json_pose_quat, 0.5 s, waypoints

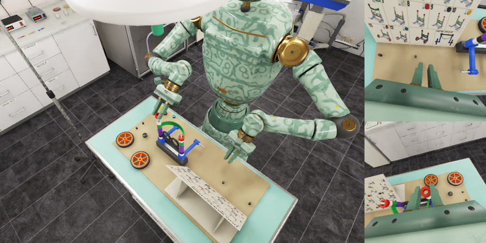R 532 -73 261, 74 0 -68, 1 -100 0, 23. L 429 251 129, 52 -9 -85, -17 -99 0, 14. Base. Camera 878 424 958, -44 -44 -78, -69 73 -2
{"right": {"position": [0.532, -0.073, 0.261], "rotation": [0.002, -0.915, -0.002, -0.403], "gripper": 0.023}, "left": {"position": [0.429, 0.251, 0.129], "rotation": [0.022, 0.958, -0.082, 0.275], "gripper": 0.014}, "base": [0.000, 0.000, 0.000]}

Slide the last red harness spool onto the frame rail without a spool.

{"right": {"position": [0.531, -0.074, 0.241], "rotation": [0.002, -0.915, -0.003, -0.402], "gripper": 0.000}}
